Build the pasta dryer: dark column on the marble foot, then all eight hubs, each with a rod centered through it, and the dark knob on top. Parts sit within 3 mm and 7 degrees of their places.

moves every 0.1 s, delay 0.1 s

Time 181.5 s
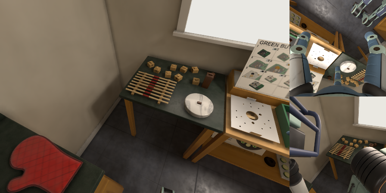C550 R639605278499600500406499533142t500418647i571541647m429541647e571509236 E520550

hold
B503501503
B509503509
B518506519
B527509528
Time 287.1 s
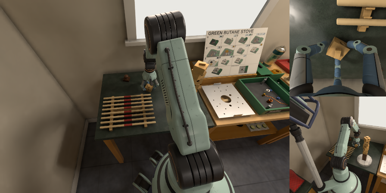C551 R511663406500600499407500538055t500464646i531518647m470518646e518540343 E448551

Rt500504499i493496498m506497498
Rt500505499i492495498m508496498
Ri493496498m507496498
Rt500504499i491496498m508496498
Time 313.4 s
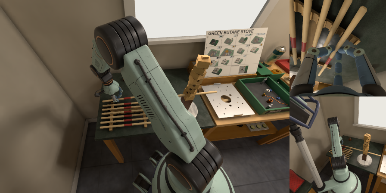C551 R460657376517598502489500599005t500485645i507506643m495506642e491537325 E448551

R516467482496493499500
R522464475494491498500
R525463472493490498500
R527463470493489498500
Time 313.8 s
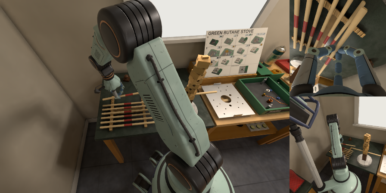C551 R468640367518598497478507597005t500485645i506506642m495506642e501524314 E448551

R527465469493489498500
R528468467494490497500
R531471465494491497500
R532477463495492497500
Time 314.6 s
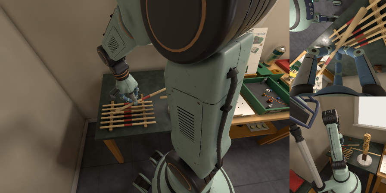C551 R494618338525596489455521587005t500485645i506506643m495506643e521508289 E448551

R527499468498498498500
R520500477498499499500
R512500486
R506500494
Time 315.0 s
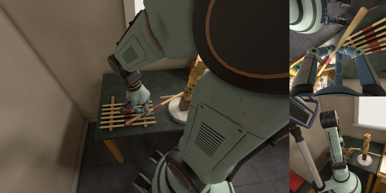C551 R506617325526596488452524585005t500485645i506506643m495506643e531505277 E448551

hold
R500500500
hold
hold
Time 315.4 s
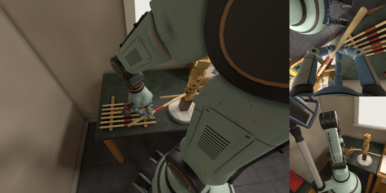C551 R507617323527595487453525584005t500485645i506506643m495506643e532505276 E448551

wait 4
R500502506
R501504512499502501500
R503505515499503502500
R506504514
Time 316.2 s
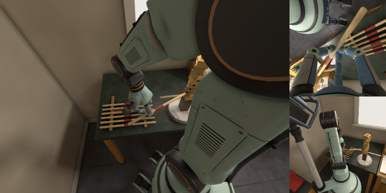C551 R507618325526596486453525585005t500485645i506506643m495506643e530505278 E448551

R508502510
R508501506500500500500
R507500505
R506500504
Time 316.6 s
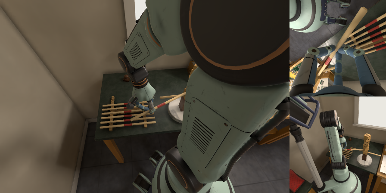C551 R510619330524596485454525585005t500485645i506506643m495506643e528505280 E448551

R507500504
R507500504
R505499502
hold
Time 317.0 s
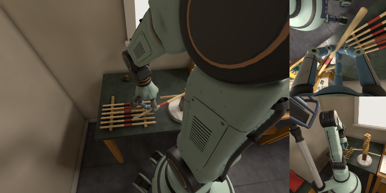C551 R513619332524596485454525585005t500485645i506506643m495506643e528506280 E448551

R500500500
hold
hold
hold
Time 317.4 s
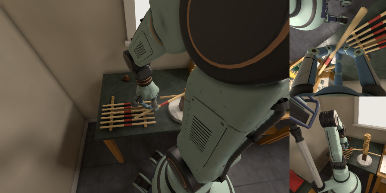C551 R514619332524596485454525585005t500485645i506506643m495506643e528506280 E448551

R506500503
R512500507
R517500510
R520500511
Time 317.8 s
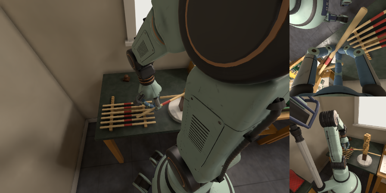C551 R517619334524596485454525585005t500485645i506506643m495506643e528506280 E448551

R522500512
R522500512
R522500513
R522500513
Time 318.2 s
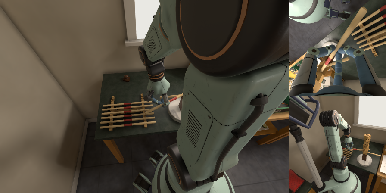C551 R526619339524596485454525585005t500485645i506506643m495506643e527506282 E448551

R521500512
R522500512
R522500512
R521500512
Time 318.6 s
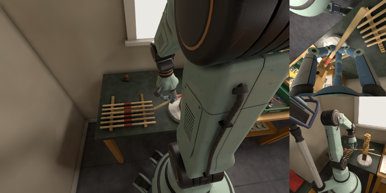C551 R536619345524596485454525585005t500485645i506506642m495506643e526506285 E448551

R517500510
R513501507
hold
R502500501
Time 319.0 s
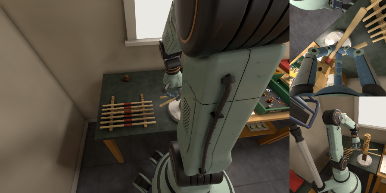C551 R543620349524596485454525585005t500485645i506506642m495506643e526507289 E448551

hold
hold
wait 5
R505499503
R510500506
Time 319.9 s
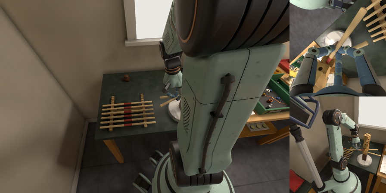C551 R543619349524596485454525585005t500485645i506506642m495506643e526507289 E448551

R512500507
R512500507
R510500506
R508500505
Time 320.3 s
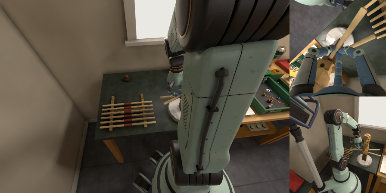C551 R548619352524596485454525585005t500485645i506506642m495506643e526507292 E448551

R505500503
hold
hold
hold
hold
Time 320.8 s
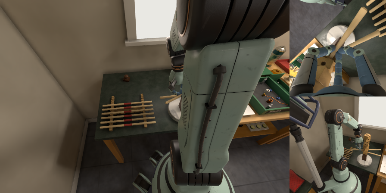C551 R550619353524596485454525585005t500485645i506506642m495506643e527508293 E448551

Rt500514493i490492492m510491492
Rt500506497i498496498m501496498
Rt500498500i508502503m491502503
Rt500495501i512504504m488504504
Rt500495501i512504504m489504504
Rt500495501i509504502m492503502
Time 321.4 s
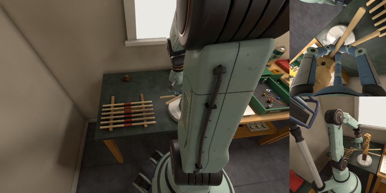C551 R550619353524596485454525585021t500481646i515509646m485509646e527508293 E448551

Rt500498501i503502501m497501501
Rt500500501
Rt500501500i499499500
Ri499499500
hold
R499497500
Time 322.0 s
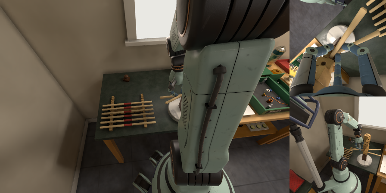C551 R550619353524596485454525585025t500479647i518510647m482510647e527508293 E448551

R496491500
R490484499
R483479497
R476481498501501500500
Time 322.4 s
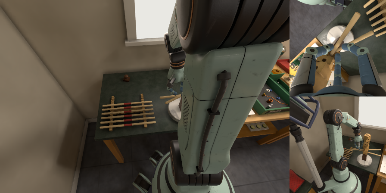C551 R547614353524596485454525585025t500479647i518510647m482510647e526507290 E448551

R470487501501503501500
R466498504502504501500
R462510507503505502500
R459519508503505502500
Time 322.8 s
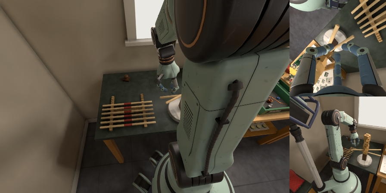C551 R531612354523597487459521589025t500479647i518510647m482510647e525507288 E448551

R457525510503505502500
R457527510504506502500
R456528510504506502500
R457528509504506502500
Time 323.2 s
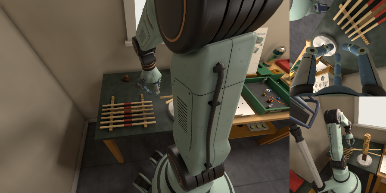C551 R515621357521597490465517592025t500479647i518510647m482510647e522509295 E448551

R457529509504506502500
R457529509504506502500
R457528510504506502500
R457528510504505502500
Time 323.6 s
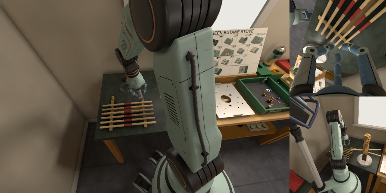C551 R493635362519598494475511596025t500479647i518510647m482510647e512516308 E448551

R456529509504505501500
R457528509504506501500
R457528510504506501500
R460526509504505501500
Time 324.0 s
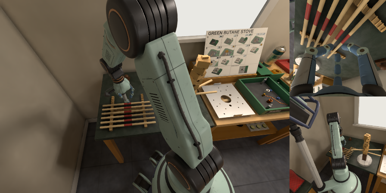C551 R477646365519598497482506598025t500479647i518510647m482510647e503523315 E448551

R465523508504504502500
R473518506503503502500
R482513504502502501500
R490507502501502500500
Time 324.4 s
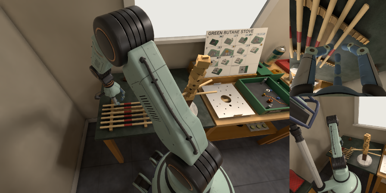C551 R463655368518598501488502599025t500479647i518510647m482510647e493532320 E448551

R496503501
hold
hold
hold
hold
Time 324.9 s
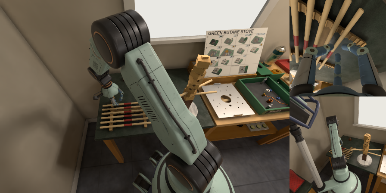C551 R461656369518598501489501599025t500479647i518510647m482510647e491534321 E448551

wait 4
R500504500
R500509500
R500513500
R500513500t500502500i499500500m501499500
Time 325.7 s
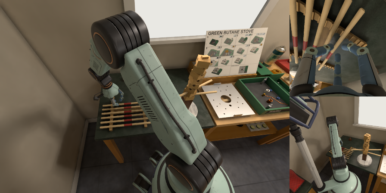C551 R461658369518598501489501599025t500479647i518510647m482510647e491535322 E448551

R500510500t500505498i493496497m507496497
R500507500t500504500i497498500m503498500
R500504500t500506497i492495496m509495496
Rt500511494i486492492m514492492
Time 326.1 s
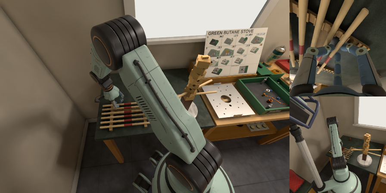C551 R461662369518598501489501599017t500483646i514508646m486508646e489538324 E448551

Rt500516491i482489488m519489487
Rt500516492i486489491m513490491
Rt500517492i492490494m512490491
hold
Rt500517491i493490494
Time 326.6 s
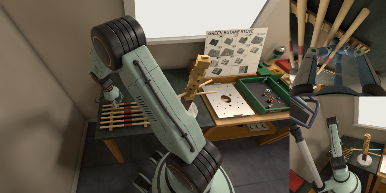C551 R461663369518598501489501599005t500485645i505506642m494506642e489538324 E448551

Ri493489494
hold
R500499500
R500494500i495488495
R500487500
R501477499500499500500t500515492i488491491m512490491
R503470496499498500500
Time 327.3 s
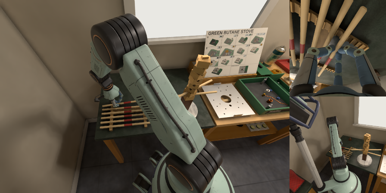C551 R461660369518598501489501599005t500485645i506506642m495506642e490536323 E448551

R508468488496495500500
R514469479494492499500
R519468471491489498500
R521466466490487497500
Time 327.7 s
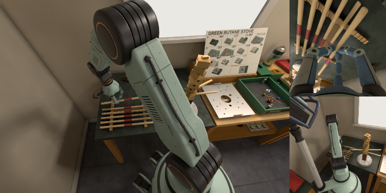C551 R466645362518598497480507598005t500485645i506506642m494506642e499524314 E448551

R522465465489486496500
R523465464489486496500
R522466464489486495500
R523465464489486494500
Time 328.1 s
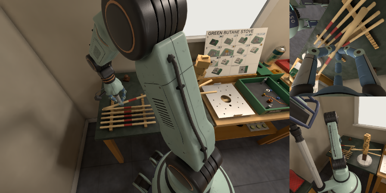C551 R474631348523596488463521590005t500485645i506506642m494506642e506517305 E448551

R523466464490486494500
R525467464490486493500
R528471464491487493500
R532475464491488493500
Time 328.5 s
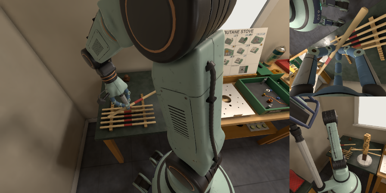C551 R485616332534592480447536577005t500485645i506506642m494506642e515510294 E448551

R536480465492488493500
R540486467493489493500
R544493470494490493500
R546498472495492494500
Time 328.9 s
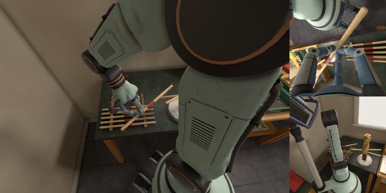C551 R501607317546586478438549562005t500485645i506506642m494506642e527506282 E448551

R544502476496494495500
R538505481497495496500
R528505487498496497500
R517503493499498498500
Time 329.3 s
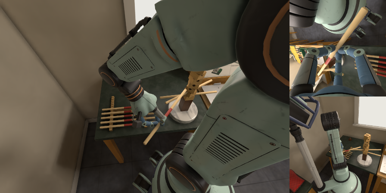C551 R520607307554582478436556552005t500485645i506506642m494506642e537505273 E448551

R508502497
hold
hold
hold
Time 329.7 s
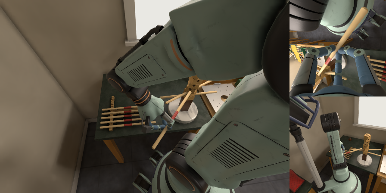C551 R525608304555581479436558551005t500485645i506506642m494506642e539505270 E448551

hold
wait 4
R499504505500501500500
R497507511500502500500
R498507514500502500500
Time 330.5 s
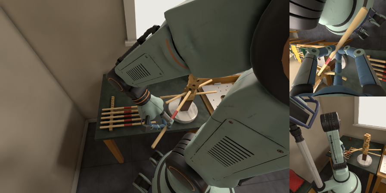C551 R524610306555580478436558551005t500485645i506506642m494506642e538505271 E448551

R501506514
R504504511500501500500
R505501508
R505500507
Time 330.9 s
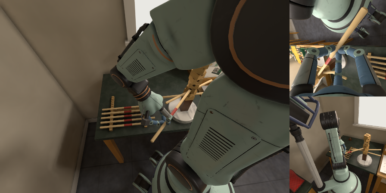C551 R525612312555580476437558552005t500485645i506506642m494506642e532505275 E448551

R505500506
R506500507
R505500507
R503500504
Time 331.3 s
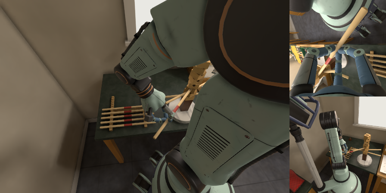C551 R528612315554580476437558552005t500485645i506506642m494506642e532505276 E448551

hold
hold
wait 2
R504500506
R509500511
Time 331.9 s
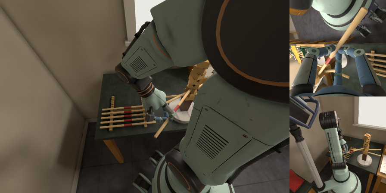C551 R528612315555580477437558552005t500485645i506506642m494506642e532505276 E448551

R512500516
R514500518
R515500519
R515500519
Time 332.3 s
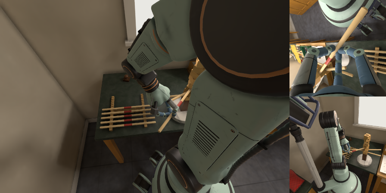C551 R533612321554580476437558552005t500485645i506506642m494506642e529505278 E448551

R515500519
R515500520
R515500520
R515500520
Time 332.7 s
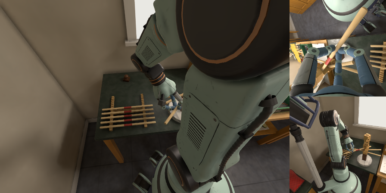C551 R539612330554581476437558552005t500485645i506506642m494506642e527506282 E448551

R515500519
R515500519
R512500515
R509500511
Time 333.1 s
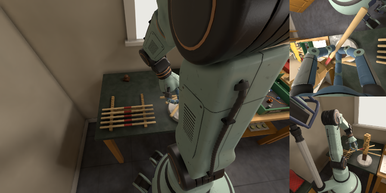C551 R546612338554581476437558552005t500485645i506506642m494506642e525507287 E448551

R505500506
hold
hold
hold
hold
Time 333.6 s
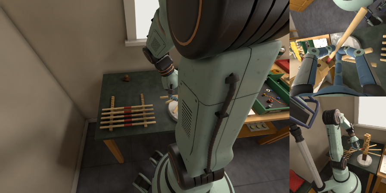C551 R548612341554580476437558552005t500485645i506506642m494506642e525507289 E448551

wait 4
R502500503
R505500507
R506500509
R506500509
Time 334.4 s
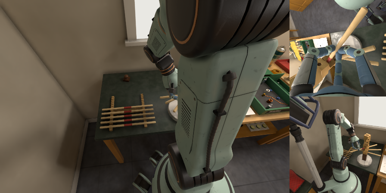C551 R550612343554581476437558552005t500485645i506506642m494506642e525507290 E448551

R506500509
R506500508
R506500507
R505500506
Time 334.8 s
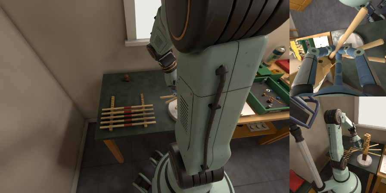C551 R553612347554581476437558552005t500485645i506506642m494506642e525508294 E448551

hold
hold
hold
Rt500513493i491492493m510491492
Rt500506497i499496499m501496498
